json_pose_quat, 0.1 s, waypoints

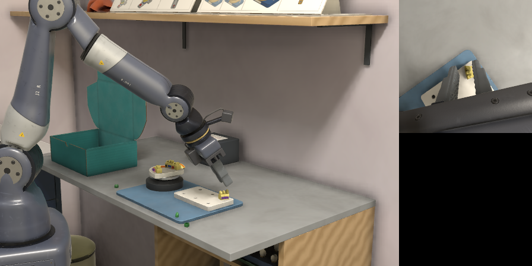R 538 -89 72, 52 2 -85, 3 -100 -1, 24. Camera 72 -1333 480, 30 93 -22, 95 -31 0
{"arm": {"position": [0.538, -0.089, 0.072], "rotation": [0.008, -0.962, -0.014, -0.272], "gripper": 0.024}}

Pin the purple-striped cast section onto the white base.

{"arm": {"position": [0.537, -0.089, 0.065], "rotation": [0.000, -0.961, -0.004, -0.277]}}
